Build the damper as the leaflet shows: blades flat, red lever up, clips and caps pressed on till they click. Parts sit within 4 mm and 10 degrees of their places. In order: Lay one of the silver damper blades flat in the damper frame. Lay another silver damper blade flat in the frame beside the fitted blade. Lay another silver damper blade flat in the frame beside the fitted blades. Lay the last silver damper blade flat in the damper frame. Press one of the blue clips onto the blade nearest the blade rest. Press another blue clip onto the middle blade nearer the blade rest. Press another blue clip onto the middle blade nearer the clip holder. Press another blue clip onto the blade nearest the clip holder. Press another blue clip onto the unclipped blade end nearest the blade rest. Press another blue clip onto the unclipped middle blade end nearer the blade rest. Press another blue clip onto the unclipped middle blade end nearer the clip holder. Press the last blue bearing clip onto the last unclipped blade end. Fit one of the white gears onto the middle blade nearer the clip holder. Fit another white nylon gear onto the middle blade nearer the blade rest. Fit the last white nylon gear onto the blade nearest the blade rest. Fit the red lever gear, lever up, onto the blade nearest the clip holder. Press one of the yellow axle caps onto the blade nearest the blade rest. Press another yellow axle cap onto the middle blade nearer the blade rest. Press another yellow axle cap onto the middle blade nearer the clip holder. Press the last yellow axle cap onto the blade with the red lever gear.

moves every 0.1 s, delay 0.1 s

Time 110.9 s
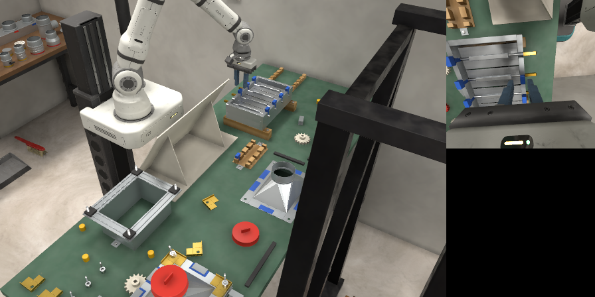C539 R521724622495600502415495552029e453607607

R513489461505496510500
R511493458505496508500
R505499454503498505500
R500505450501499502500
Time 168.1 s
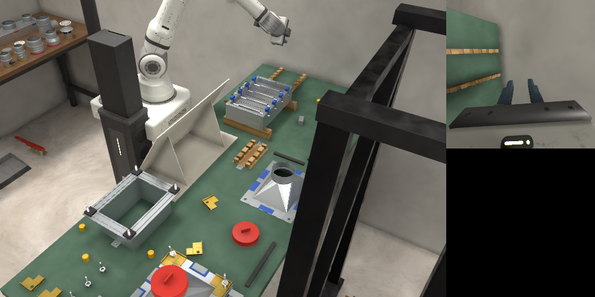C539 R573700684540559570523419555030e476609635

R517510491496497499500
R523514487493495497500
R529519483489493496500
R533521480487492496500
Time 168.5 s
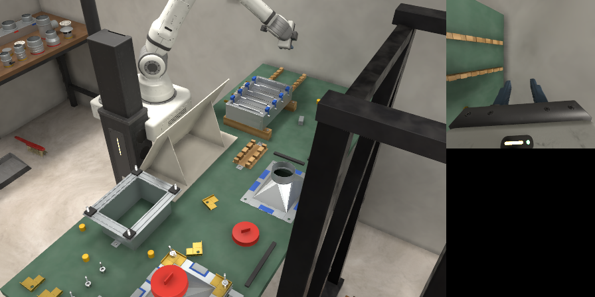C539 R583706678537564567516425564040e485614634

R535521478485492495500
R536520477485492494500
R537518477485492493500
R537518476485492493500
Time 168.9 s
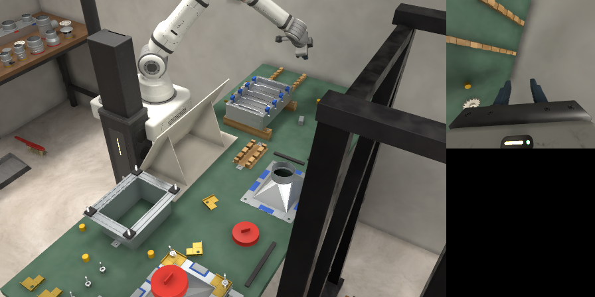C539 R598715669536575556501440580040e498623633

R536519476485493493500
R536519476485493493500
R535519476485493493500
R534520477485493493500
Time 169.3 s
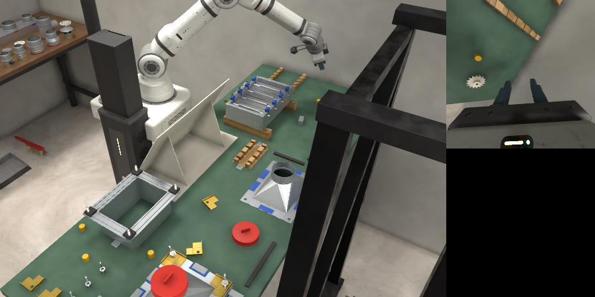C539 R614723659538582543486459590040e508634632

R532522478485493493500
R529525480485493493500
R525529483486492494500
R521531485486491494500
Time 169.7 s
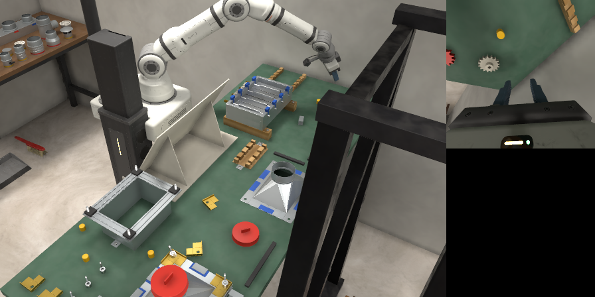C539 R626732652542585531474479594040e515643632

R518531487487491494500
R515529490489493495500
R510524494493496497500
R505518497496498498500
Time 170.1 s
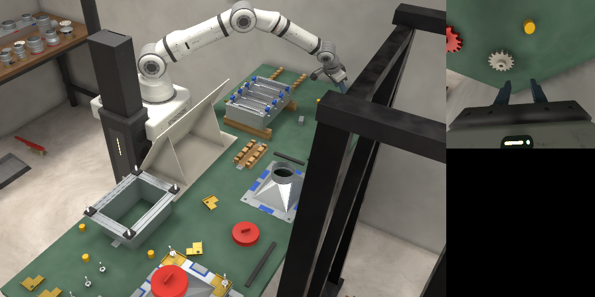C539 R634746647545587521461499592040e523656632

R502511499
R500507499
R500504500
hold
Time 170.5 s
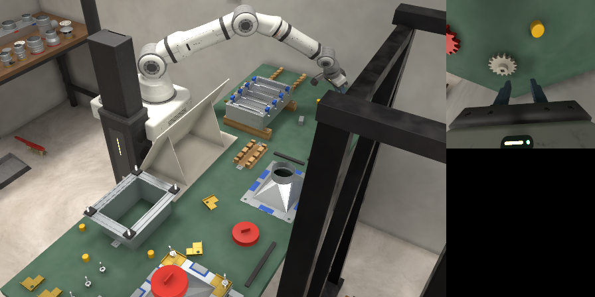C539 R634750646546587520460500592040e524658632

hold
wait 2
R499499499
hold
hold
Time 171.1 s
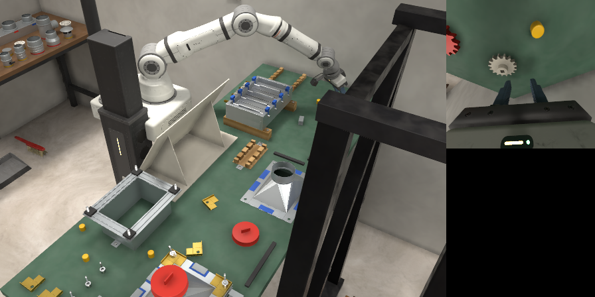C539 R634750646546587520461500592040e523658632

hold
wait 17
R500493499
R500485497
R500482490501501498500
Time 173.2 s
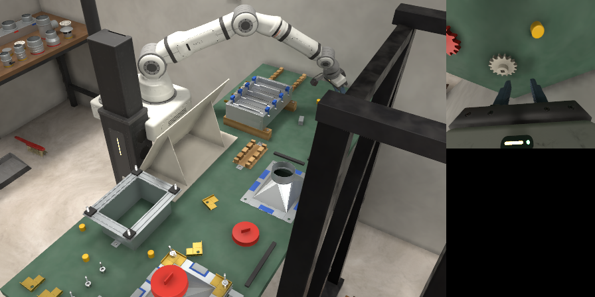C539 R634748646546587520461500592040e523657632

R501486482501502497500
R502495479500502499500
R503505481500503502500
R503512488
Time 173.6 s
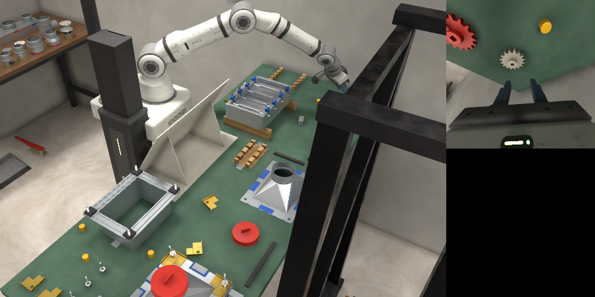C539 R635744639548586519463500593040e522656628

R501515495499501501500
R500512499499500501500
R500508500
hold
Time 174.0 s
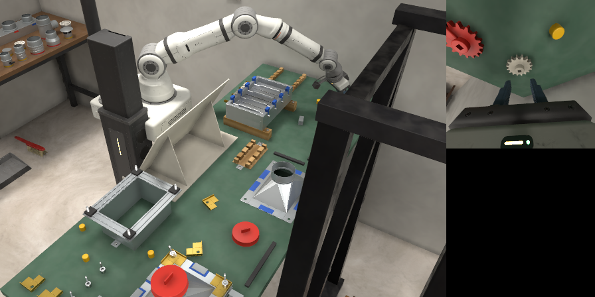C539 R635749637546587518464500593040e524659628

hold
hold
R500500500
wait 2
R500508500
R500515500
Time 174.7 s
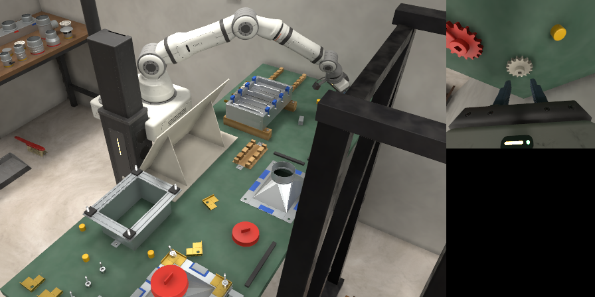C539 R635750636547587518464500593040e524660628

R500518500
R500516500
R500509500
hold
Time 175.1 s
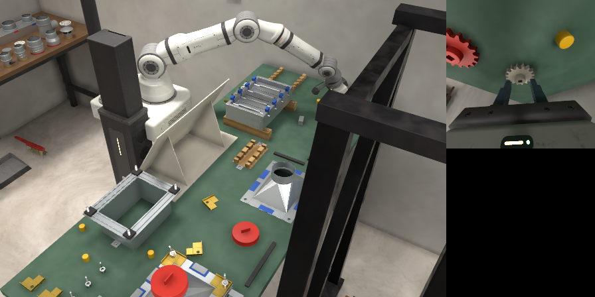C539 R635757636546587518464500593040e526664628

hold
R500500500500500499460
R500500500
hold
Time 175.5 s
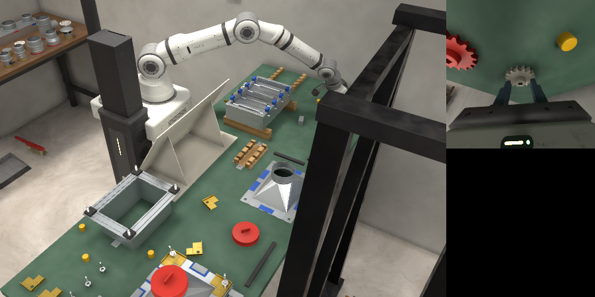C539 R636757636547586518464500593040e526663628

hold
hold
hold
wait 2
R500492500
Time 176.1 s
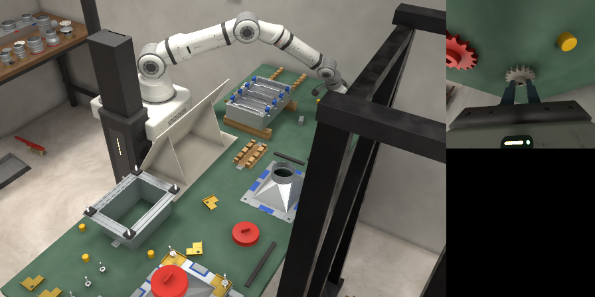C539 R635757636547586518464500593022e525663628

R498483501501501500500
R491474507502504500500
R483470514504508499500
R475471521506512497500
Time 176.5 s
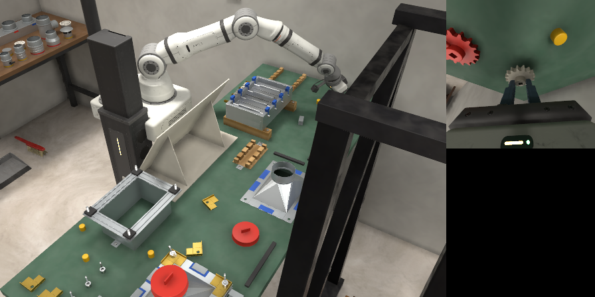C539 R633750638548586518468498595022e521653629

R469474525508515496500
R468478525508516495500
R468481523507516494500
R469484521507516494500
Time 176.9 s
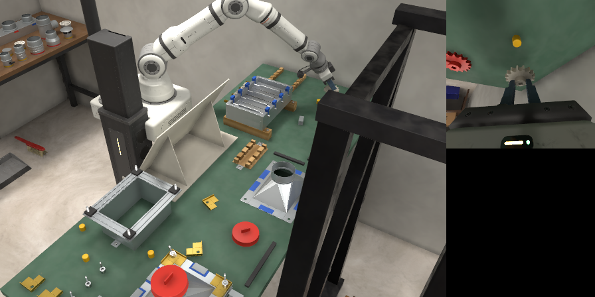C539 R622740647556581516487490599022e512639634

R469484519506516493500
R468485517505516493500
R467485516505516492500
R466485514505516491500
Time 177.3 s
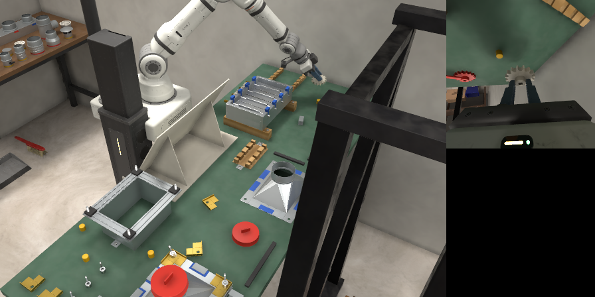C539 R608733655567574508509481598022e501627640

R464485513505516490500
R463484513504515490500
R462483513503515489500
R461483513503515489500
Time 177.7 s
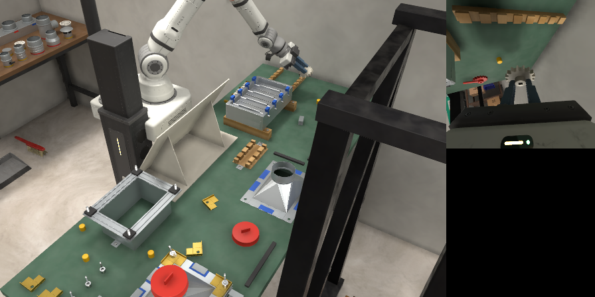C539 R592726661578563496528471592022e489618647

R460483514504515488500
R460483514504514487500
R459484514504513487500
R460486514505513487500
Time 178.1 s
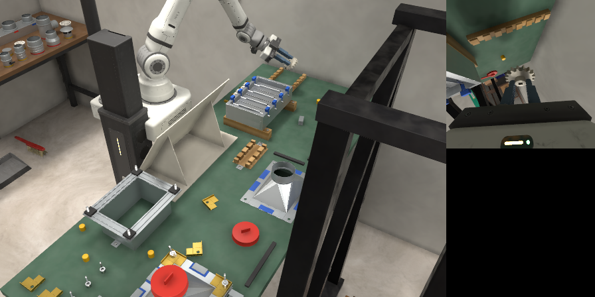C539 R575719666585549482541460582022e478613654

R460487514505513487500
R461490514505512487500
R462492514506512487500
R463496513507512486500
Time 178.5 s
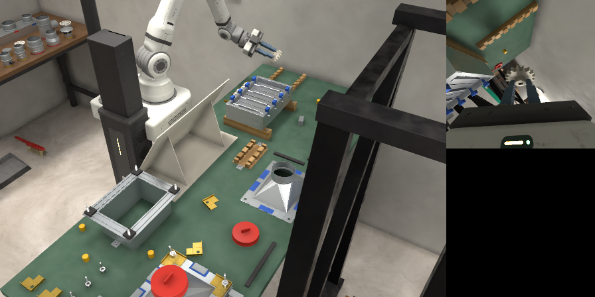C539 R555712672589532467546443568022e469612664

R465499511507512486500
R468503508508512487500
R470506505508512488500
R472510502508512488500
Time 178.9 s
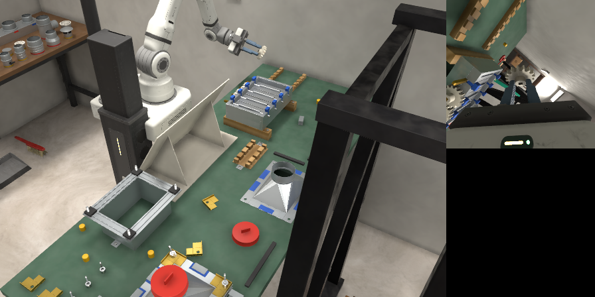C539 R540712676587519454544427553022e466616676

R474514500508513489500
R477518497509513489500
R480520494509514490500
R481521492509514490500
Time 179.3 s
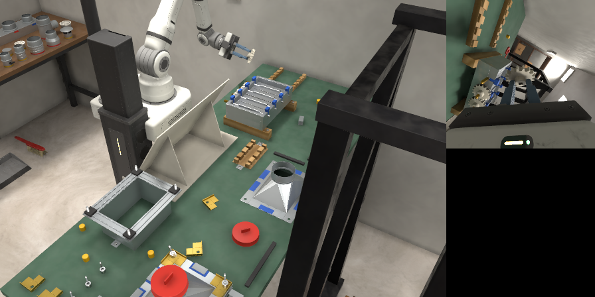C539 R529718675580512441538414535022e467624687

R482522491508514490500
R483522491508513489500
R484521491507513488500
R484520491507513488500
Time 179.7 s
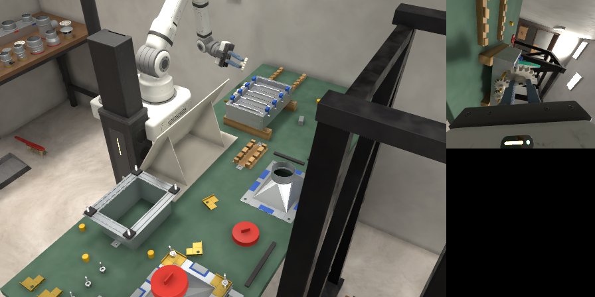C539 R521728671568508427529406516022e471634696

R485519491506513487500
R488518490505512487500
R492518489505511487500
R498515487504510488500
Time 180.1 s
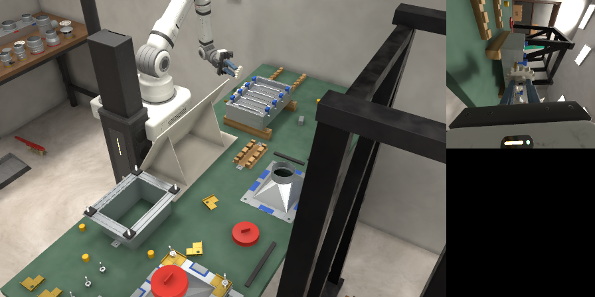C539 R516735667556504417514401505022e474641701

R504511486502508491500
R510506487501504495500
R513502488501502497500
R511500491
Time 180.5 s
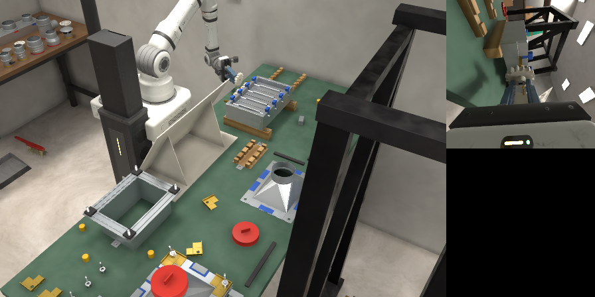C539 R518740661546500411500400500022e483648701

R508500495500500500500
hold
hold
hold
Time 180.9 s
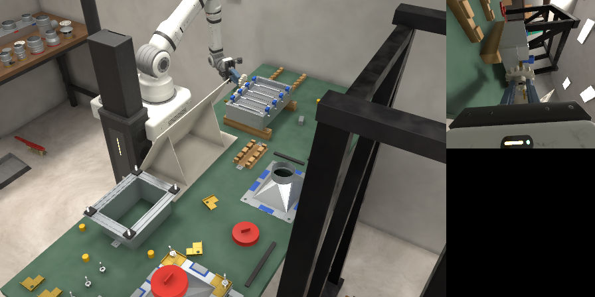C539 R521740660546500411500400500022e485648699

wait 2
R502498497
R505497495499501501500
R506498494
R507499495
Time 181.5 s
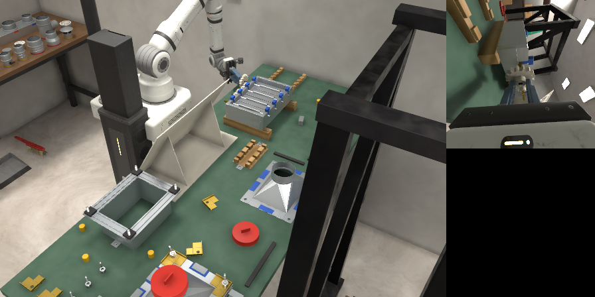C539 R522740658545500411501400500022e485648698

R508499495
R509500494
R511500492
R512500491
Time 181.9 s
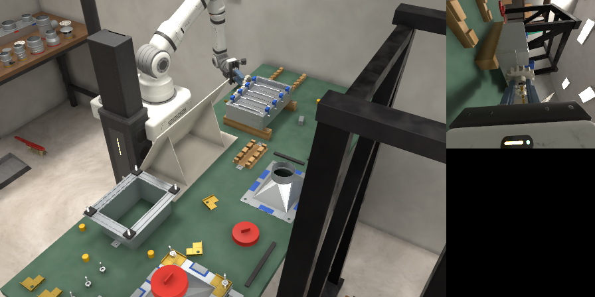C539 R526740656545500411501400501022e488648696

R512500491
R510499493
R506499496
hold
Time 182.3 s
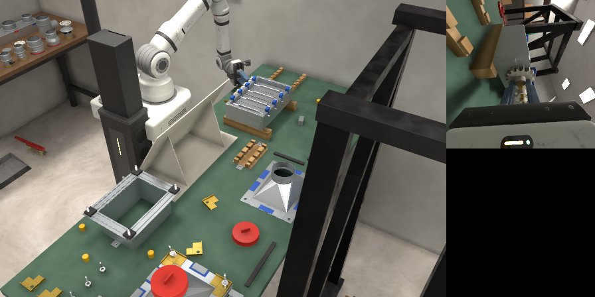C539 R530739653545500411501400501022e492648693

hold
R501500499500500500510
R501500499500500500508
hold
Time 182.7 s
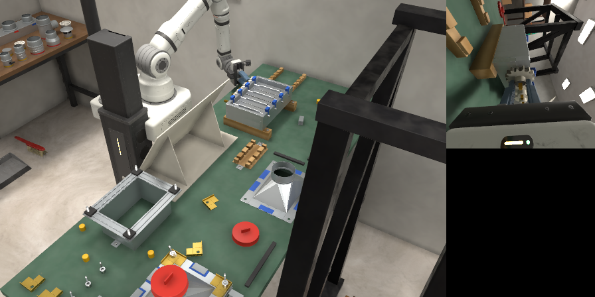C539 R530739653545500411501400500032e492648693

hold
R498500504
R495500511
R492499519501500499508
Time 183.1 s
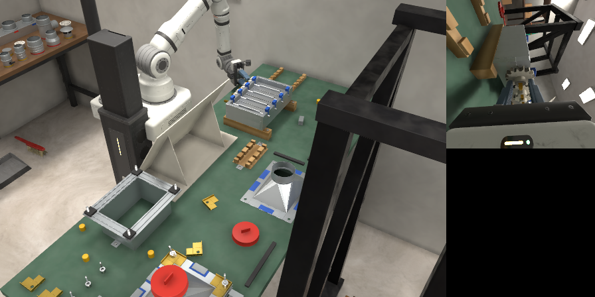C539 R530739654545500411501400500030e492648693

R490499523503501498500
R492497522506502497500
R497495518510504495500
R502494513513506493500
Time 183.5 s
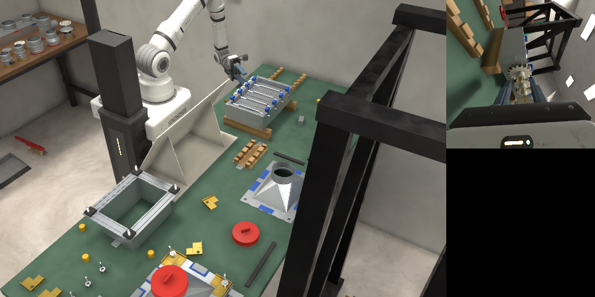C539 R526738664542506409496400492040e485645696

R505494508515507492500
R507493504515508491500
R508492501515509491500
R509493500514509491500
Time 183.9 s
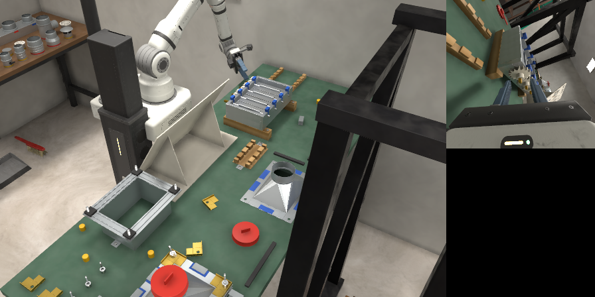C539 R528736666534520408484405474040e484640693

R509493499513510491500
R510492498512511491500
R510492498512512492500
R510492497512513492500
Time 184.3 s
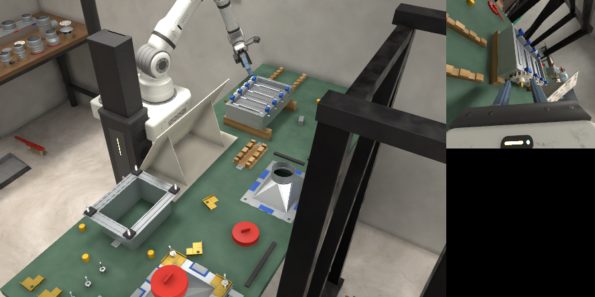C539 R533733666523534409466415460040e485634686

R510492496511513492500
R511492495510514491500
R512493495509515492500
R512493495508515492500
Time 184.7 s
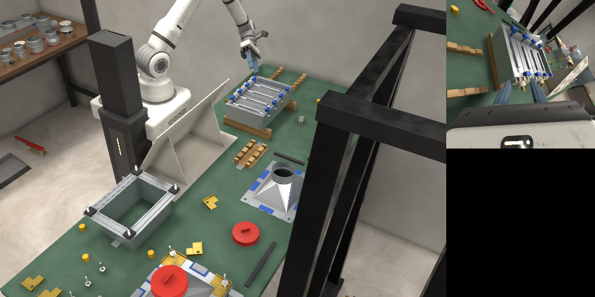C539 R538729664508548413446429456040e488630677

R513493494508514491500
R514493492508514491500
R515494491508515491500
R516496491508515491500
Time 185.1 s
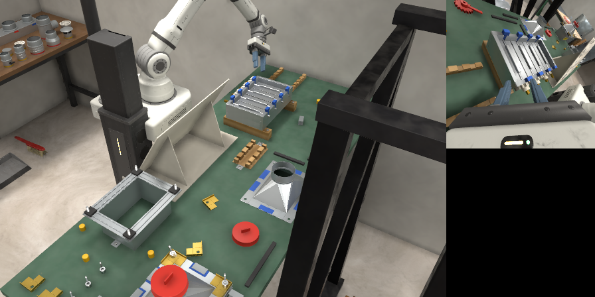C539 R543727661497557418430440461040e490628672

R517496491507514490500
R517496490507514490500
R518497488508514490500
R519499487508514490500
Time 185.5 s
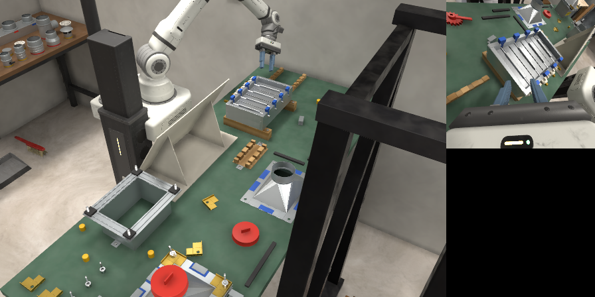C539 R552725657488568428414457473040e494628664

R520499487507514490500
R521500487507514490500
R522500486508514489500
R523501485509513489500
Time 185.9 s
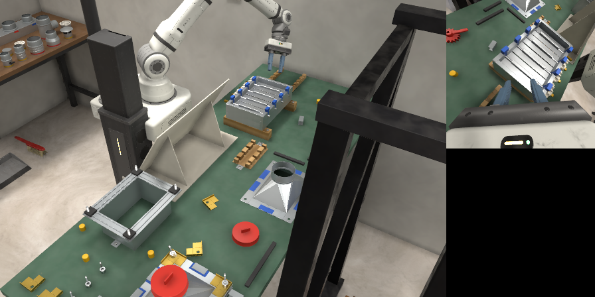C539 R560725652485577438405471487040e497628659

R523501484509513489500
R524503484508513489500
R525503483509512489500
R525504483510512489500
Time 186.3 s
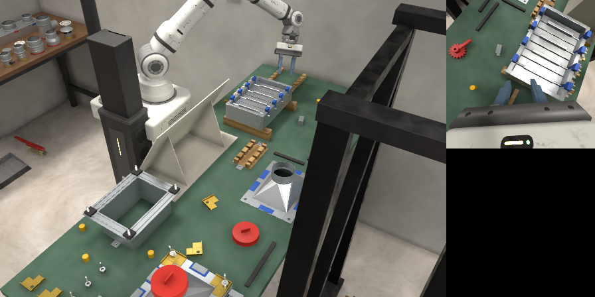C539 R570726646487586451401488504040e500628652

R525504482510512489500
R525505482510511489500
R526505482510511489500
R527505481511511489500
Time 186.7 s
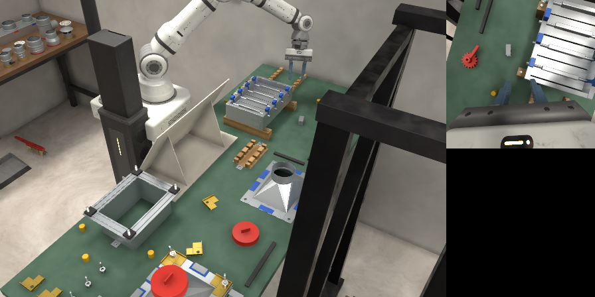C539 R582728637496595469403503523040e504630642

R527505481511511489500
R527506481512510489500
R527506481512510489500
R527506481512510489500
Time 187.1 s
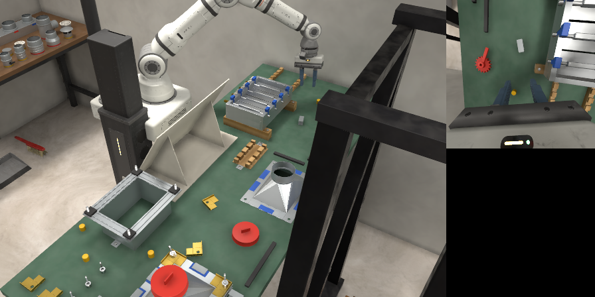C539 R594731629507599486409512539040e507632634

R527506481513510490500
R527507481513510491500
R528508480513511491500
R527508481514511492500
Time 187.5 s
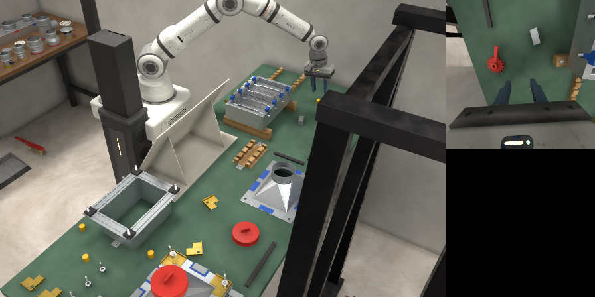C539 R607734621520598503418514556040e511637625

R526508481514510492500
R527510481514510492500
R527512481515510493500
R526515481515509494500
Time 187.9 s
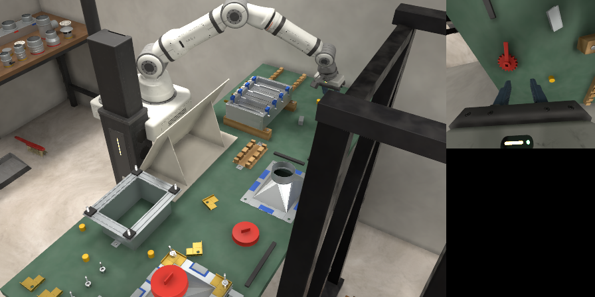C539 R618738614531593520429508570040e516647616

R524518482514508495500
R518520487510507496500
R510520493506504497500
R504515498
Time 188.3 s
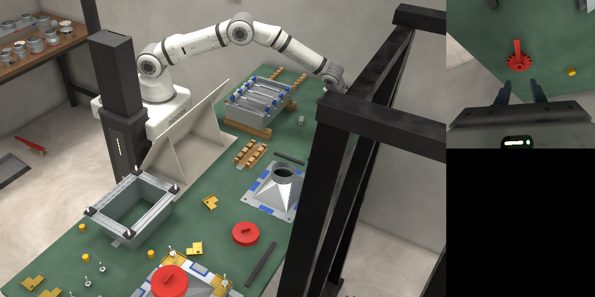C539 R626747608538587531437500577040e521658609

R501510499
R500506500500500500500
hold
hold
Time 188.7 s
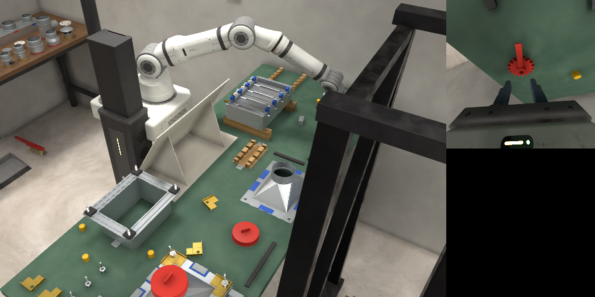C539 R627750608539587532437500577040e522660609

hold
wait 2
R499507502
R498514503
R499518502
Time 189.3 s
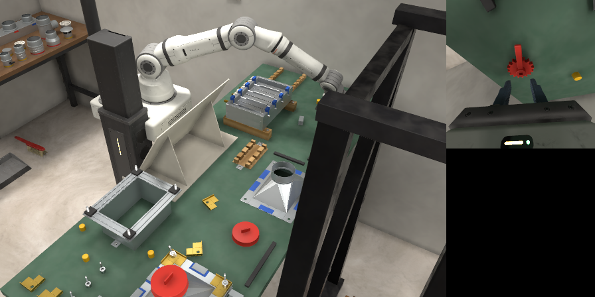C539 R626752608539587532437500577040e522660609

R500516501
R500510500
hold
hold
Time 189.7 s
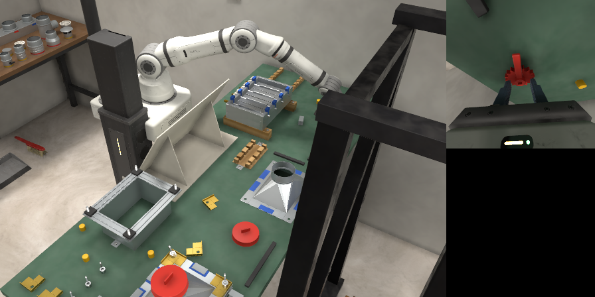C539 R626757609539587532437500577040e523664609

R500500500500500500460
R500500500
hold
hold
hold
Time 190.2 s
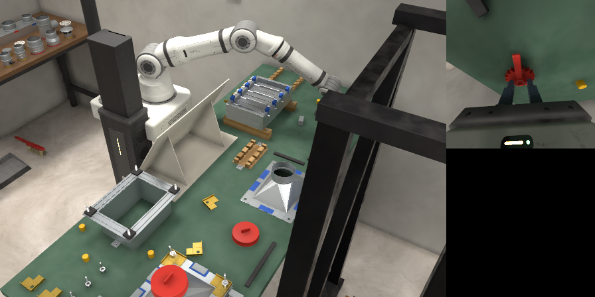C539 R626757609539587532437500577023e523664609

hold
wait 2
R500492500
R498483501
R492473505497498498500
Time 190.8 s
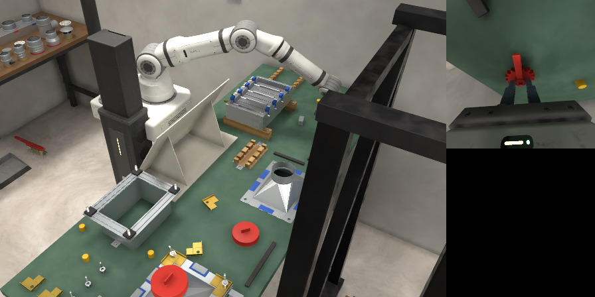C539 R626756609539587532437500577022e523663609

R484467510495497495500
R476464517493496494500
R470465521491495493500
R467467523490494492500
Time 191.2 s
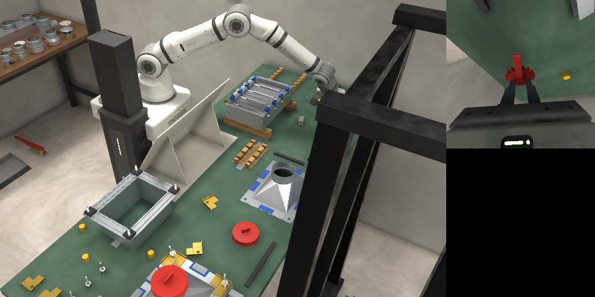C539 R618741614544586527434511574022e512641615

R466468523491493492500
R466468524492493492500
R467469524492493493500
R469472523493494494500
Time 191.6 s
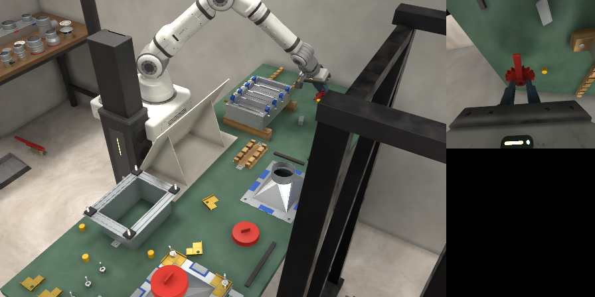C539 R605729622552583521430527566022e500626620

R472475520495496495500
R480482515498497497500
R487489509
R495495504
